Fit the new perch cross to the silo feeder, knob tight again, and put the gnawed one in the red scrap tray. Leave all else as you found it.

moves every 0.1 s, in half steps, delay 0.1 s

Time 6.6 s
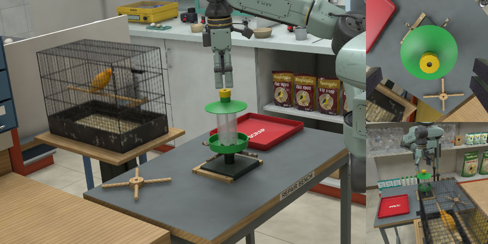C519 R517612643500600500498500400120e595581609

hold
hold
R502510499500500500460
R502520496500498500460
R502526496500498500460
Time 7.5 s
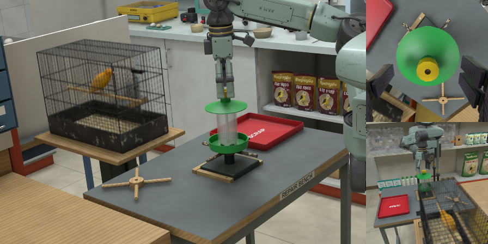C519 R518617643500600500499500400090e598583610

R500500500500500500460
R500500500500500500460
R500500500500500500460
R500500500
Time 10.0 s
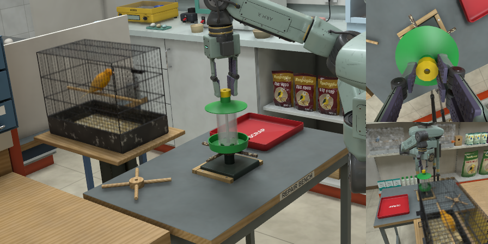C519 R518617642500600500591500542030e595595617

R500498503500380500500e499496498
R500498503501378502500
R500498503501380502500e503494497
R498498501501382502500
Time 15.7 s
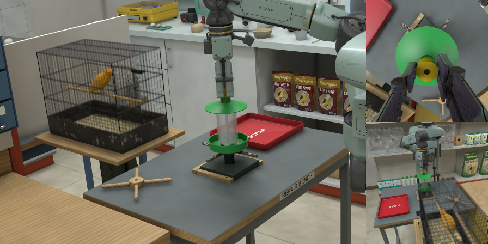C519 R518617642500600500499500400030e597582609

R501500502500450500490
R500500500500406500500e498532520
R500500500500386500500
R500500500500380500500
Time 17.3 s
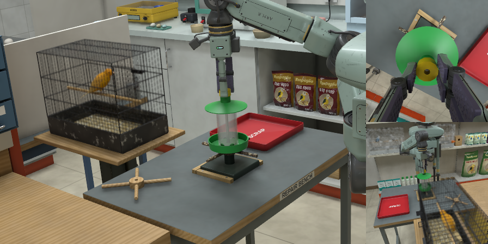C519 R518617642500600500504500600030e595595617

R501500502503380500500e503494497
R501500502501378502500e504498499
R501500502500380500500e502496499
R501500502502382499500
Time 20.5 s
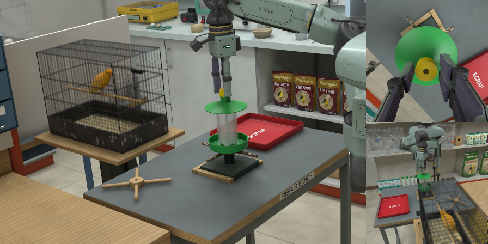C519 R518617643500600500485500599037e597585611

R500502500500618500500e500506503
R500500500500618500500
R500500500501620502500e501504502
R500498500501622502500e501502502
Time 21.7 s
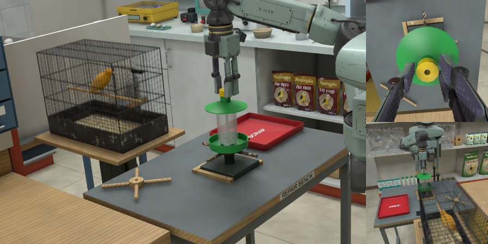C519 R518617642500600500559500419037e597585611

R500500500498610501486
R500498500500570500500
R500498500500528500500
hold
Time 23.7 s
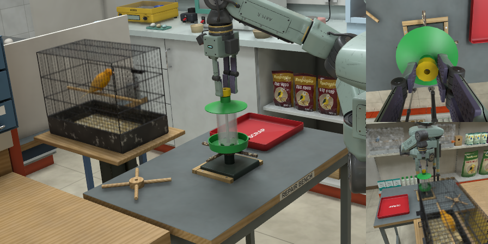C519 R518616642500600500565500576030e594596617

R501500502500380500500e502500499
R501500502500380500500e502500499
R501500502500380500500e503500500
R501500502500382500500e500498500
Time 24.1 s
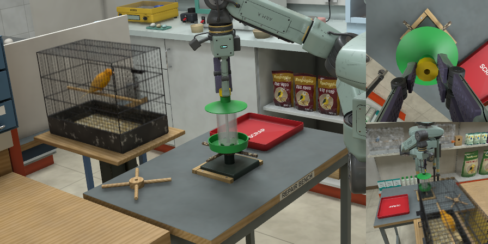C519 R518616642500600500481500598030e594596617

R501500502501382502500e503500500
R501500502501380502500e501504502
R501500502500378500500e500500500
R501500502502380499500e502498499
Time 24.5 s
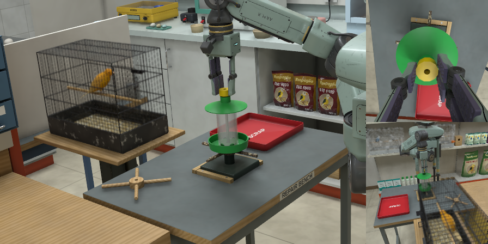C519 R518616642500600499412500548030e594596617

R501500502501382502500e500496500
R500500503500380500500e502500499
R500500503501382502500e500500500
R500500503501380502500e500498500
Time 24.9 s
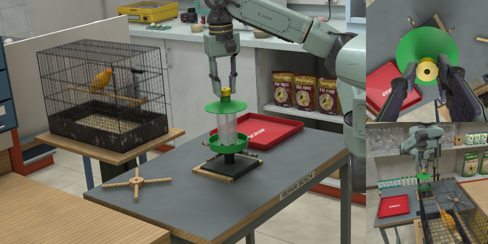C519 R518616642500600499407500463030e594596617

R500500503500386500500e502498499
R500500500500430500500
R500500500501476502500
hold
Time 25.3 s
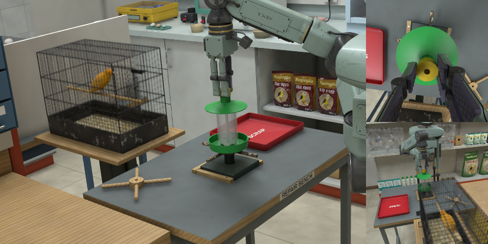C519 R518616642500600500448500414030e594596617

R500500503500500500500
hold
hold
R500500500500500500510
R500500500500500500507
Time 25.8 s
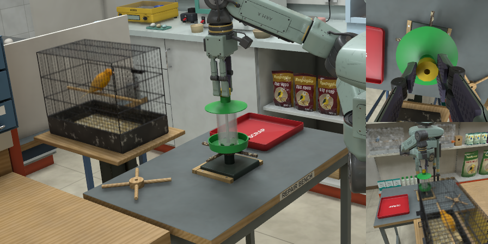C519 R518616642500600499449500414030e594596617

hold
hold
R500500500500508500500
R498500501500548500500
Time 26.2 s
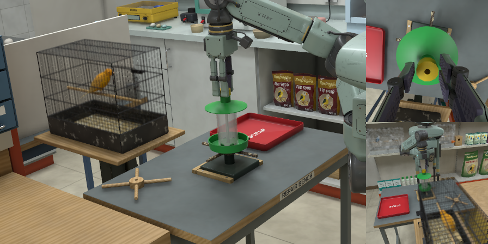C519 R518616642500600499449500414037e594596617

R500500500500594500500
R500500500500614500500
R500500500501618502500
R500500500501622502500
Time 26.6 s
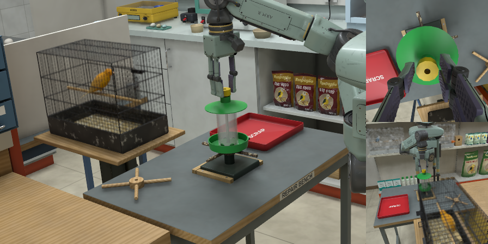C519 R518616642500600500411500455037e595593616

R500500500500618500500e507466481
R500498500498616501500
R500498500498618501500e504488492
R500500500500620500500
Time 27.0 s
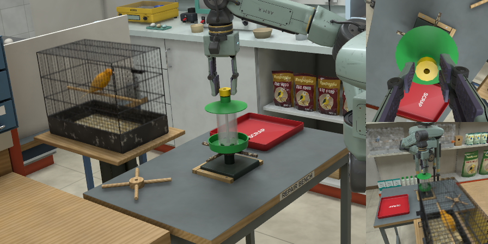C519 R518616642500600500409500541037e597586612

R500502500500618500500e500502500
R500500500500620500500
R500500500498618501500e501504502
R500498500500618500500e501502502
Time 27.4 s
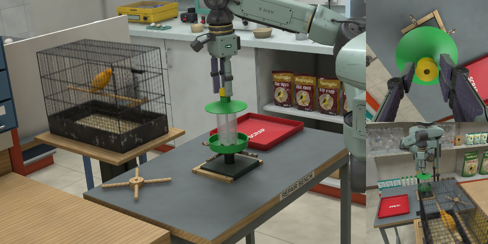C519 R518616642500600500475500597037e597585611

R500500500500620500500e501506504
R500500500500620500500e502498499
R500502500500620500500e500502500
R500500500500620500500e500498497
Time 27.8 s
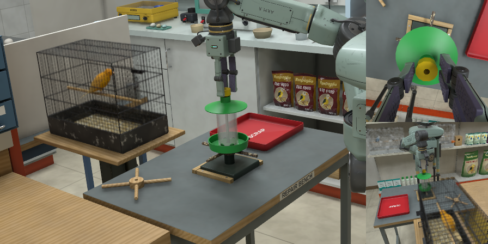C519 R518616642500600500559500581037e597585612

R500500500500618500500e500502500
R500500500500620500500e499496498
R500500500500620500500e500502503
R500500500500620500500e502498499
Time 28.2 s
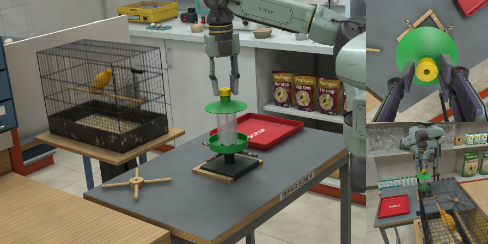C519 R518616642500600500600500507037e597585611

R500500500500618500500e500502500
R500500500500620500500e498504501
R500500500500620500500e501502502
R500500500500618500500
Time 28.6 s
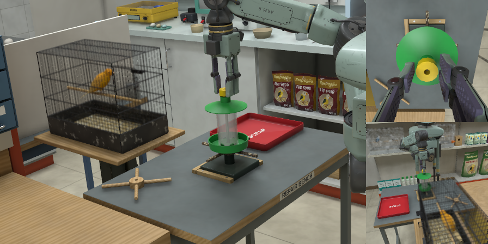C519 R518616642500600500568500426037e597586612

R500500500500610500486
R500500500500570500500
hold
hold
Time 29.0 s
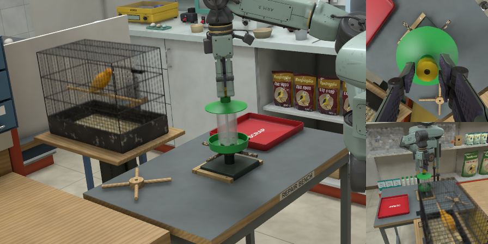C519 R518616642500600500500500400034e597582609

hold
hold
R500500500500492500500
R500500500500452500490
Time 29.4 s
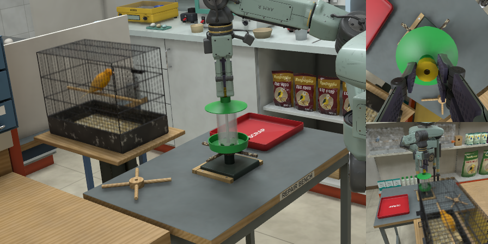C519 R518616642500600500499500400030e597582609

R500500500500406500500
R500498500500384500500e495536522
R500498500500384500500
R500498500500380500500
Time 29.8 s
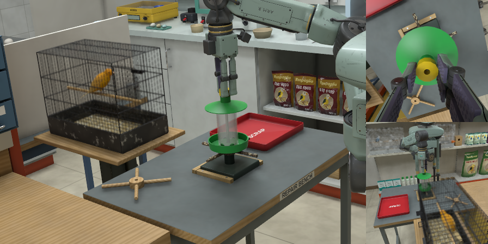C519 R518616642501600500553500415030e597586612

R500498500500378500500
R500498500500382500500
R501498502500380500500
R501498502500380500500
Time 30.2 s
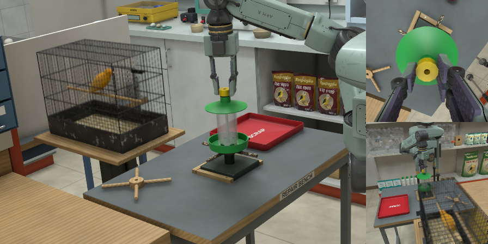C519 R518616642500600500599500487030e595593616

R500498500500382500500e495514507
R500498500500382500500e498504501
R501498502500382500500e500500500
R501498502500380500500e502500499
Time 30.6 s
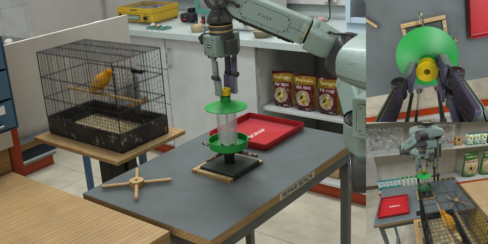C519 R518616642500600500573500569030e594596617

R501498502500378500500e502500499
R501498502500380500500e500500500
R501498502500378500500e500500500
R501498502500378500500e502498499
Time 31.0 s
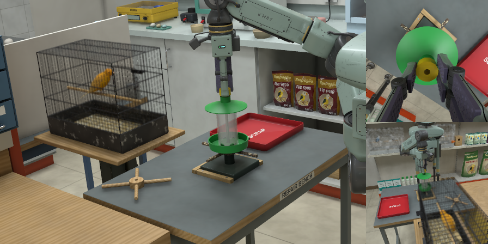C519 R518616642500600500493500600030e594596617

R501498502500380500500e502498499
R501498502500382500500e502500499
R501498502500382500500e502500499
R501498502501378502500e500498500
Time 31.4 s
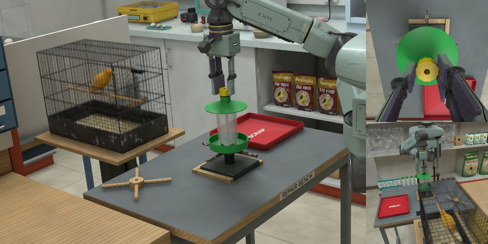C519 R518616642500600500418500558030e594596617

R501498502501380502500e500498500
R501498502500380500500e499498498
R501498502500378500500e497498500
R500498500501380502500e502498499
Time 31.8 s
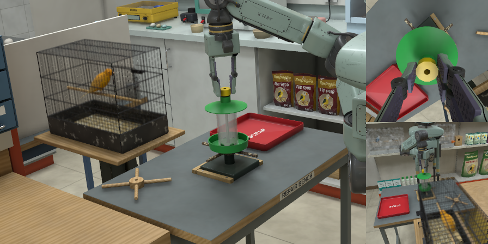C519 R518616642500600499404500473030e594596617

R500498500501386502500e502498499
R501498502500428500500
hold
hold
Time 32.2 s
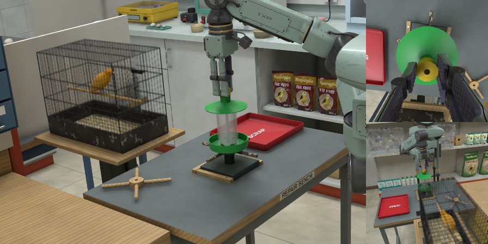C519 R518616642500600499447500415030e594596617

R500498500500500500500
R500498500500500500510
R500498500500500500507
hold
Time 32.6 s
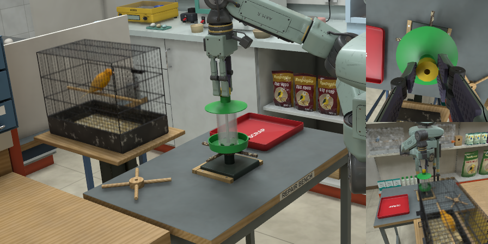C519 R518616642500600500449500414032e594596617

hold
R500502500500508500500
R500502500500546500500
R500500500500586500500
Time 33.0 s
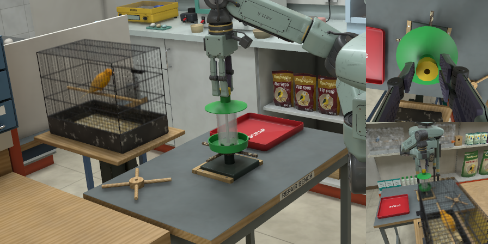C519 R518616642500600500444500417037e594596617

R500498500500606500500
R500500500500612500500
R500500500500610500500e510470484
R500500500501612502500
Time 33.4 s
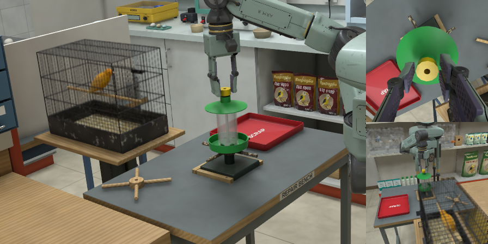C519 R518616642500600500402500481037e595592615

R500500500501610502500
R500500500498612501500
R500500500498610501500e501492494
R501500502500612500500e502498499
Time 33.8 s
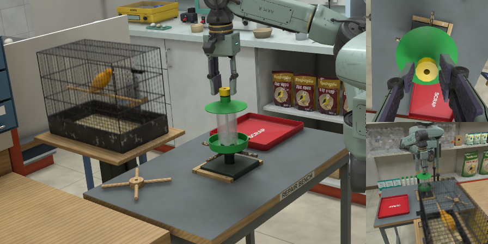C519 R518616642500600500419500558037e597585611

R500500500500612500500e500504503
R500500500500612500500e500500500
R500500500500610500500e500504503
R500500500500604500486
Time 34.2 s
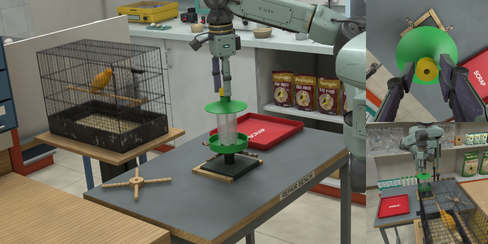C519 R518616642500600500488500599037e597585611

R500500500500566500500
hold
hold
hold
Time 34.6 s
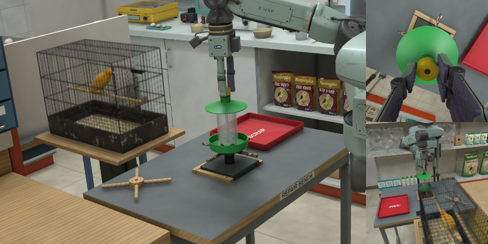C519 R518616642500600500527500596030e597584611

R500500503501500502500
R500500503501492502490
R500498503500454500500
R500498503500412500500
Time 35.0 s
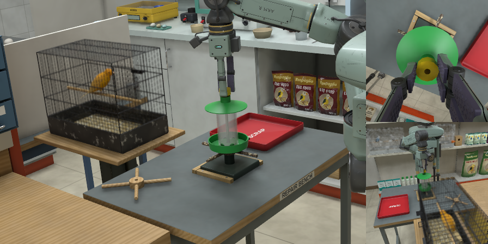C519 R518616642500600500522500598030e597584611

R500498503501392502500
R500498503501390502500
R498498501500386500500
R498498501500386500500
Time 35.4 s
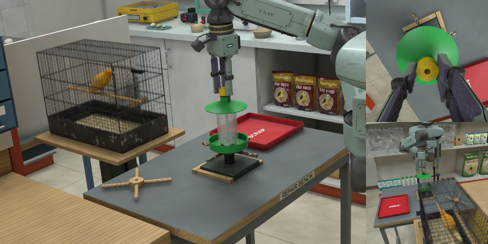C519 R518616642500600500447500585030e596590614

R498498501501388502500
R498498501500386500500
R498498501500386500500e494512505
R500498500500386500500e500502500
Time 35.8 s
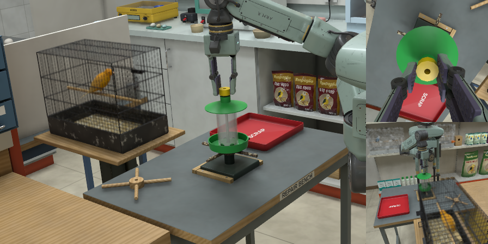C519 R518616642500600500402500519030e595595617

R500496500500388500500e499496498
R500494500500388500500e500494497
R500492500500388500500e499494496
R500494500500394500500e497494497
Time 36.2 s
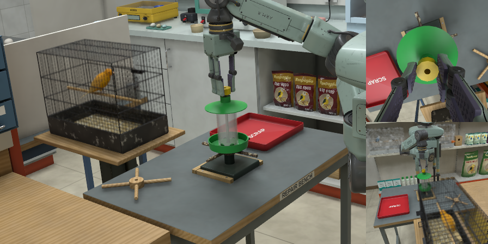C519 R518615642500600500419500441030e594595617

R500498500500434500500
R500498500500476500500
hold
hold
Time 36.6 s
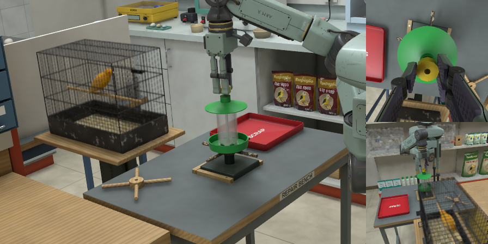C519 R518615642500600500449500414030e594594617

R503488497500506500500
R512476493500512500500e513476487
R537480482500530500500e543476483
R561494470500552500500e570482481
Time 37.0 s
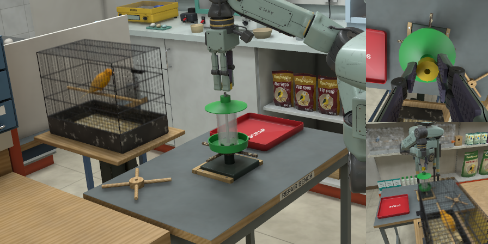C519 R520612641500600500443500418030e595592615

R585504458500572500500e599486472
R601510450498588501500
R601524450498596501500e613506464
R590546454497598500500e596532475
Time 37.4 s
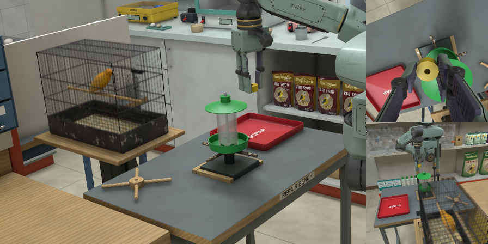C519 R539613632499600501408500460030e615589609

R564576468496596498500e580536478
R545600479497596500500
R527618488497594500500e554532484
R515628493498590501500e539534491
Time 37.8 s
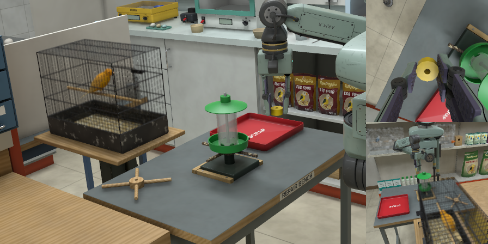C519 R551630626500600500404500529030e633594603

R509634495500588500500
R509628495501582502500
R507614496501566502500
R506594498501544502500
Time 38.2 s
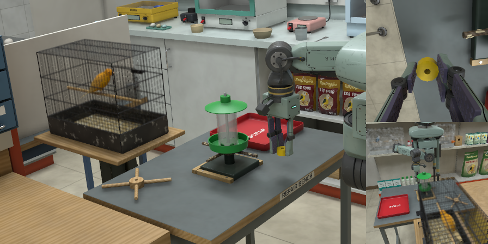C519 R553658625500600500439500580030e640600602

R502566499500522500500
R500540500500508500516
R500516500
hold
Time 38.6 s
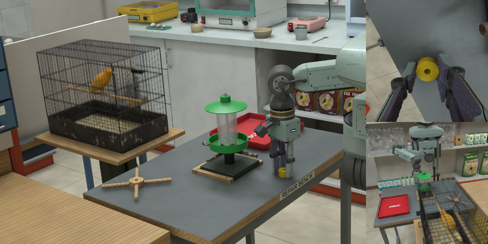C519 R554671625500600500452500588032e641605603

hold
R500500500
hold
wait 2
R500474500
